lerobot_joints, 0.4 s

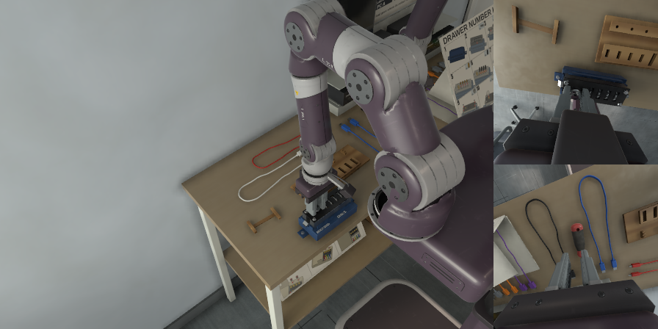R joints 12 30 41 94 0 16 -4, 399 -261 124, -1 0 -100, 14 99 0, 22. L joints -4 37 38 116 -1 -11 5, 305 170 82, 0 0 -100, -1 -100 0, 22. Torso joints 819. Base. Camera -156 618 940, 60 -34 -73, -59 -80 -11
{"right_j1.pos": 12.1, "right_j2.pos": 29.7, "right_j3.pos": 41.2, "right_j4.pos": 93.5, "right_j5.pos": 0.1, "right_j6.pos": 15.8, "right_j7.pos": -4.4, "right_grip.pos": 24, "left_j1.pos": -4.1, "left_j2.pos": 36.7, "left_j3.pos": 37.7, "left_j4.pos": 115.8, "left_j5.pos": -0.9, "left_j6.pos": -10.5, "left_j7.pos": 4.5, "left_grip.pos": 23, "t1.pos": 818.8, "forward.pos": 0.0, "left.pos": 0.0, "turn_left.pos": 0.0}

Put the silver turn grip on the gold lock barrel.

{"right_j1.pos": 12.1, "right_j2.pos": 29.7, "right_j3.pos": 41.2, "right_j4.pos": 93.5, "right_j5.pos": 0.1, "right_j6.pos": 15.9, "right_j7.pos": -4.4, "right_grip.pos": 24, "left_j1.pos": -4.1, "left_j2.pos": 37.3, "left_j3.pos": 37.9, "left_j4.pos": 115.4, "left_j5.pos": -1.0, "left_j6.pos": -10.9, "left_j7.pos": 4.6, "left_grip.pos": 0, "t1.pos": 818.8, "forward.pos": 0.0, "left.pos": 0.0, "turn_left.pos": 0.0}
